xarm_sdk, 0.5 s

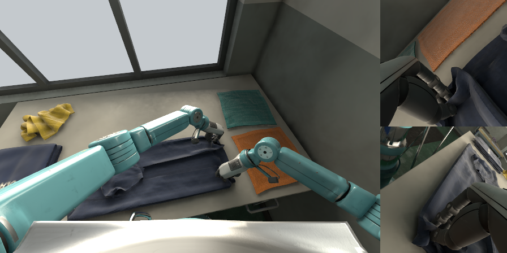R 303 -144 769, 1 0 -100, -19 98 0, 2, tips 15 33 125, 24 50 126, 4 52 126. L 481 -109 768, 0 -1 -100, -19 98 -1, 2, tips 14 -33 124, 20 -50 125, 4 -50 125. Base. Head 0 55. Camera 129 0 1382, 58 0 -82, 0 -100 0
right.set_servo_cartesian([303.4, -143.5, 768.6, -180.0, 0.3, -169.2])
right.set_gripper_position(22)
right.move_thumb(15.3, 33.4, 124.8)
right.move_index(23.7, 49.8, 125.6)
right.move_middle(4.4, 52.0, 125.8)
left.set_servo_cartesian([481.0, -108.9, 768.2, -179.7, 0.0, -169.1])
left.set_gripper_position(18)
left.move_thumb(13.9, -32.8, 124.5)
left.move_index(20.2, -49.8, 124.9)
left.move_middle(3.9, -50.0, 125.3)
base.move(0.0, 0.0, 0.0)
head.move(0.1, 54.9)

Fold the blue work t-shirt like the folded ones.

right.set_servo_cartesian([302.4, -143.5, 785.7, -180.1, -0.2, -168.7])
right.set_gripper_position(0)
right.move_thumb(17.4, 56.4, 116.2)
right.move_index(19.2, 34.7, 118.8)
right.move_middle(4.8, 43.9, 121.4)
left.set_servo_cartesian([480.5, -107.3, 786.7, -179.8, 0.0, -169.1])
left.set_gripper_position(3)
left.move_thumb(17.6, -55.1, 116.4)
left.move_index(19.3, -38.8, 119.8)
left.move_middle(4.5, -43.2, 122.0)
base.move(-0.2, 0.0, 0.0)
head.move(0.2, 54.8)
